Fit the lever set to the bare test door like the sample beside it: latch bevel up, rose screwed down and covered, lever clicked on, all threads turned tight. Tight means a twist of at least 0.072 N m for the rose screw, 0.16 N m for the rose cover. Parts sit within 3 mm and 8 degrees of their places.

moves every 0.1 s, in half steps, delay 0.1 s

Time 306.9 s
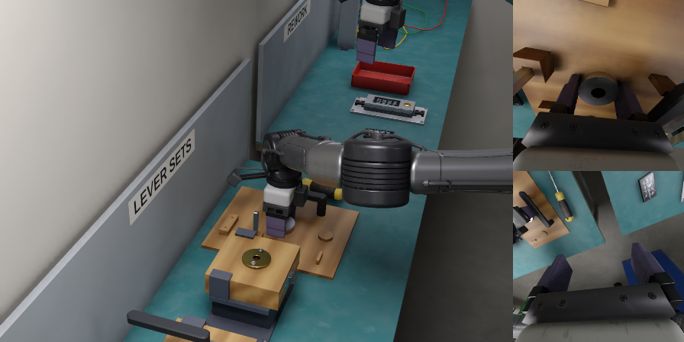C531 R570637601500600500555500583094e639603644 L521710545500600500534500594056e550632476

L500450500500480500500
L500422500500470500500
L498406498500462500500e509456487
L495400488500448500500e513452481
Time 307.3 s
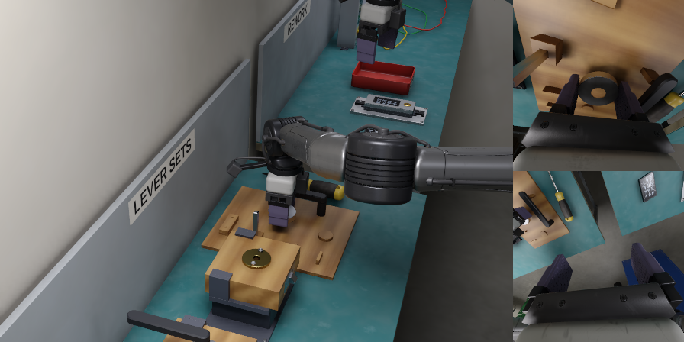C531 R570637601500600500555500583094e639603644 L521697545500600500518500598056e552626473

L495406474500436498500e516458471
L489430447500420498500e519474453
L482458421500406500500e523488439
L477484407500400500500e526500430
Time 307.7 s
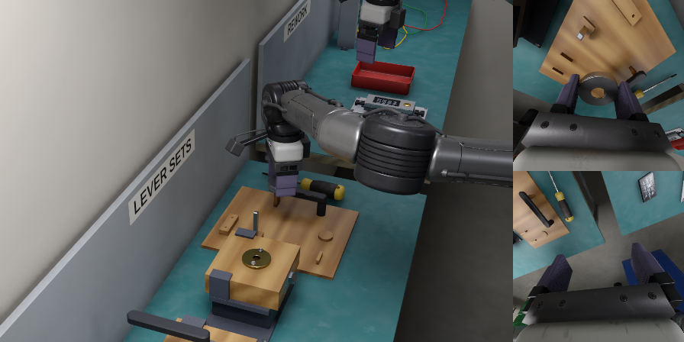C531 R570637601500600500555500583094e639603644 L519680537500600500465500594056e556619463

L477496403500400500500e526516430
L475502401500398500500e528530428
L475502399500398500500
L476502397498400500500
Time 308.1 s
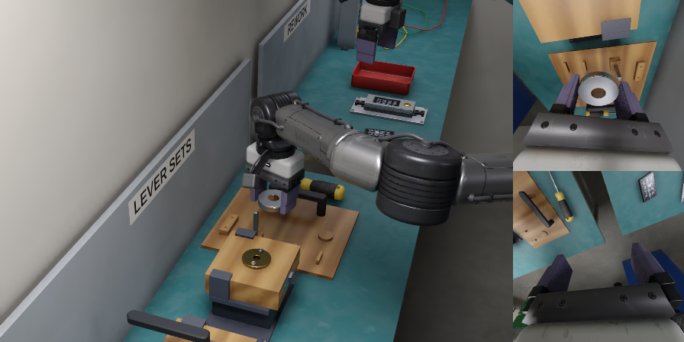C531 R570637601500600500555500583094e639603644 L514679515500600501410500544056e562624448

L477500401498402500500
L477502409500406500500
L480504421500416500500
L487514447498436500500e515508479
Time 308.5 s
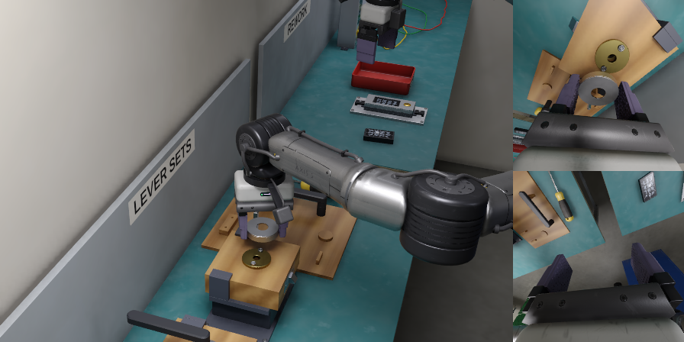C531 R570637601500600500555500583094e639603644 L509679495500600501403500474056e568629438

L495522474500458500500e506504492
L498516494500478502500
hold
L500500500500500500500
